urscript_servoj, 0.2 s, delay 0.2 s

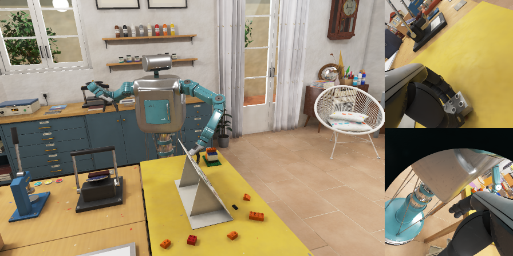R joints -54 41 89 136 129 -115 -74, 102 -398 290, 1 0 -100, 0 100 0, 96, tips 15 -12 123, 21 106 124, 4 106 125. L joints 67 58 -94 79 114 -31 -55, 493 321 23, 0 1 -100, -59 80 1, 29, tips 15 -24 125, 22 -67 126, 4 -69 126. Torso joints 336. Base. Camera 1879 526 756, -94 -14 -33, -13 99 -5
servoj([-0.9403, 0.7096, 1.5571, 2.3769, 2.2542, -2.0080, -1.2918]) # right
rq_move(0) # right
set_thumb([0.015, -0.012, 0.123]) # right
set_index([0.021, 0.106, 0.124]) # right
set_middle([0.004, 0.106, 0.125]) # right
servoj([1.1737, 1.0192, -1.6441, 1.3775, 1.9905, -0.5414, -0.9627]) # left
rq_move(177) # left
set_thumb([0.015, -0.024, 0.125]) # left
set_index([0.022, -0.067, 0.126]) # left
set_middle([0.004, -0.069, 0.126]) # left
set_torso([0.336])
set_base([0.000, 0.000, 0.0000])

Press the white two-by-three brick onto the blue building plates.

servoj([-0.9398, 0.7086, 1.5520, 2.3765, 2.2495, -2.0072, -1.2945]) # right
servoj([1.3153, 1.0597, -1.7821, 1.5252, 1.8596, -0.4807, -0.7098]) # left
rq_move(220) # left
set_thumb([0.016, -0.035, 0.122]) # left
set_index([0.021, -0.058, 0.124]) # left
set_middle([0.004, -0.065, 0.125]) # left
set_torso([0.337])
set_base([0.000, 0.000, 0.0001])
